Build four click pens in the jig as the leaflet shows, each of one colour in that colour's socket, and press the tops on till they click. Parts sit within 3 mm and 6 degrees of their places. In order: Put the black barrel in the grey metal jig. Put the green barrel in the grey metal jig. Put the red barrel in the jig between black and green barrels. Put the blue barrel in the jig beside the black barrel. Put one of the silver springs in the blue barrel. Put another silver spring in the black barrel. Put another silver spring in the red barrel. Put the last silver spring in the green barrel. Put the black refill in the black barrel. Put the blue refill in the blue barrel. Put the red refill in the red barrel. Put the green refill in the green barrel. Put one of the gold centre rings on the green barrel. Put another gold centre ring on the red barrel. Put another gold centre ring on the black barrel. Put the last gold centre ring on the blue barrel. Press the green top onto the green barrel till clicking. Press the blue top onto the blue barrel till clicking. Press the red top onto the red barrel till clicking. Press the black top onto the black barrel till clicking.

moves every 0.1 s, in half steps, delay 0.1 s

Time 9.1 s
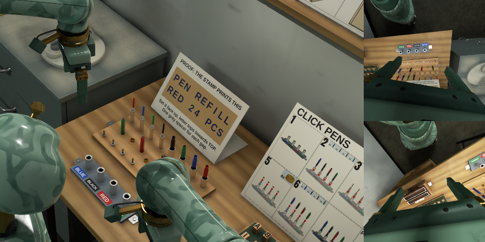C542 R514733402500600500460500592110e543667337 L461711499501600500459500591110e394648472

hold
B500498494
B501494479
R501500497 L501498497 B501489462
B502485450
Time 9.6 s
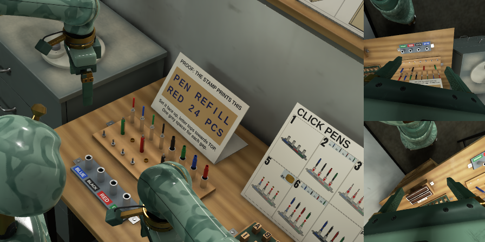C542 R516733397500600500464500593110e543667333 L467711496501600500463501593110e397648472

B502484447
R499498498 B501486452
B501490468
B501496486
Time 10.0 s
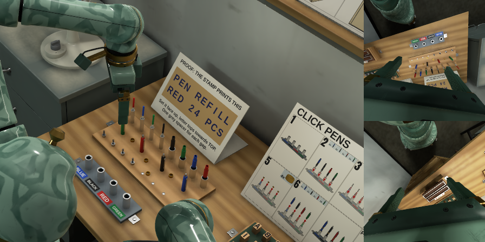C542 R523733378500600500478500598110e540667311 L490711484501600500477500597110e417647470

hold
hold
hold
hold
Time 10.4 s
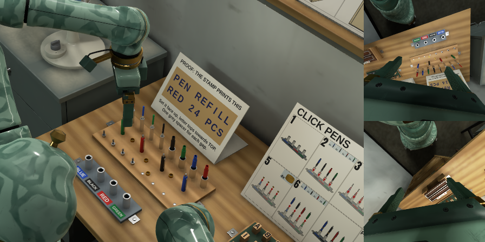C542 R523733378500600500479500598110e539667308 L491711483501600500478500598110e420647470

hold
hold
hold
hold
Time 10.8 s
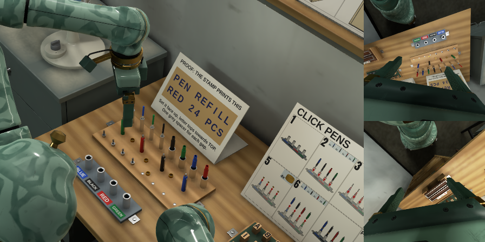C542 R523733378500600500479500598110e539667308 L491711483501600500478500598110e420648470

L501500502500498500460
L514510517500492500460e514516524
L532522536500484500460e528536548
L548538556500482500460e547544558
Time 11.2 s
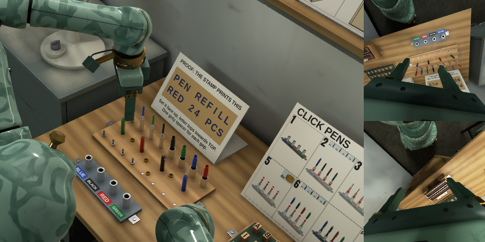C542 R523733377500600500479500598110e539667308 L493712485501600500474500597070e421649472

L559548569500480500463e564538551
L563556571500480500500e572532541
L563560571502480499500e575532536
L562566569502480499500e575536531
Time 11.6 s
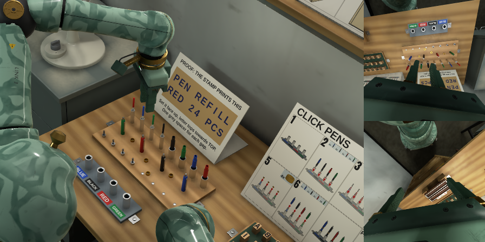C542 R523733377500600500479500598110e539667308 L506723500500600499460501592028e434657483

L558572567502480499500
L555578562502480499500
L550582555502480499500
L542592547503480498500
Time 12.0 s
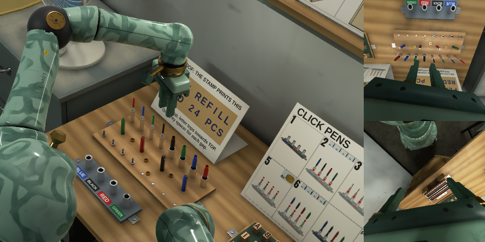C542 R523733378500600500479500598110e539667308 L518739514499600499447501585028e451665489

L532594536503480498500
L520584522502480499500e537548511
L512568511502482499500e522544511
L505546504e512526507
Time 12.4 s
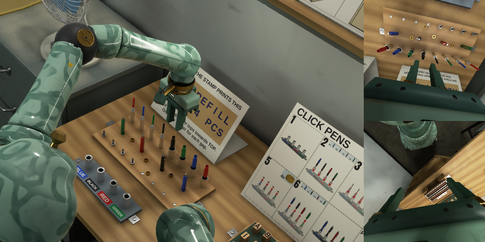C542 R523733378500600500479500598110e539667308 L524758521499600499435500576028e463675491

L501526502501496497500
L500510500
hold
hold
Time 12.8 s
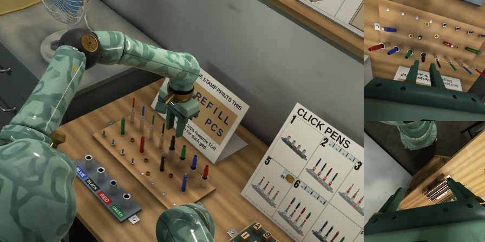C542 R523733378500600500479500598110e539667308 L524763521500600500432500573028e465679492

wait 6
L499498498
hold
L499498498
hold
hold
L498502494
L499506488
L499520491
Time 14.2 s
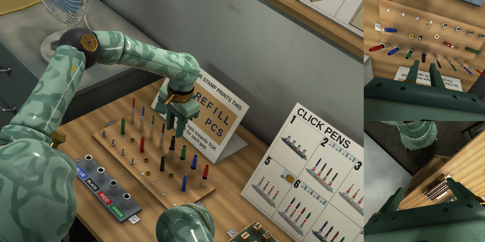C542 R523733378500600500479500598110e539667308 L524764520500600500432500573028e464679492

L501532497
L500540500
L500540500
L499530498
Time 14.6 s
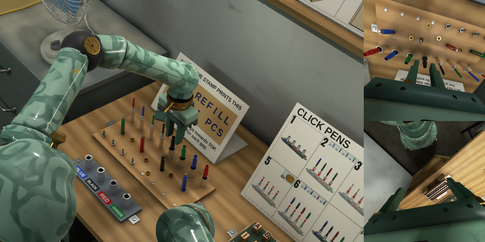C542 R523733378500600500479500598110e539667308 L524770519500600500432500573028e466681492

L499518498
L499508498
hold
hold
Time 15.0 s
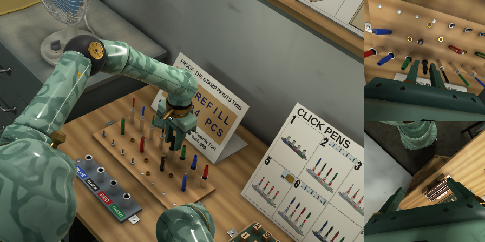C542 R523733378500600500479500598110e539667308 L524775519500600500432500573028e467684493

L498498501500500500481
hold
hold
hold
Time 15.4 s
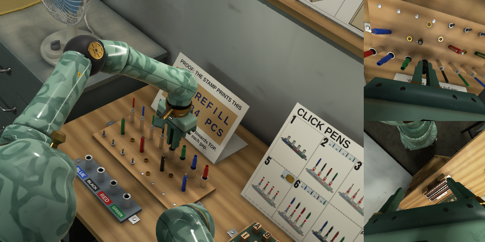C542 R523733378500600500479500598110e539667308 L524775519500600500432500573011e467684493

L499500498500500500497
hold
hold
L500484500
L500468500
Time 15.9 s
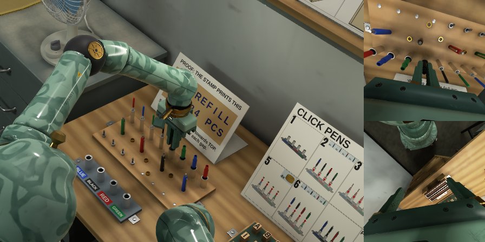C542 R523733378500600500479500598110e539667308 L524775519500600500432500573011e467684493

L499448498
L492438496
L462442480
L428454462501500502500
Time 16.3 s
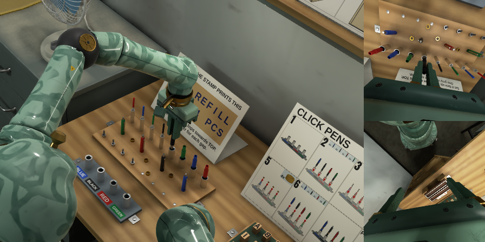C542 R523733378500600500479500598110e539667308 L523764519500600500432500574011e464679492

L407468450
L401482444e393476496
L399494441e405466482
L397498442498500501500e416454470
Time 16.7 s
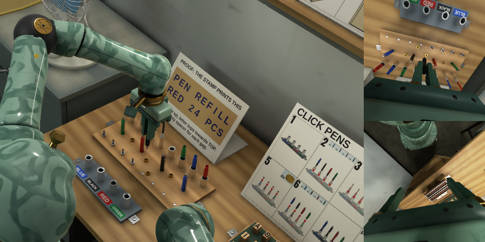C542 R523733378500600500479500598110e539667308 L504758508501600501432500574011e442674493

L398500444
L401504447
L415512454
L437518465
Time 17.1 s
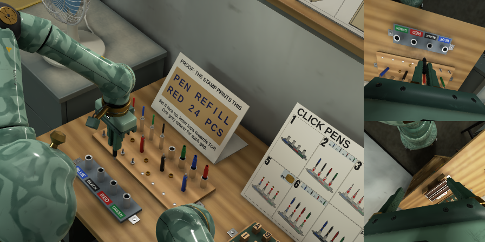C542 R523733377500600500479500598110e539667308 L483758497501600500432500574011e426664485

L469520483
L489518495
L497512499
hold
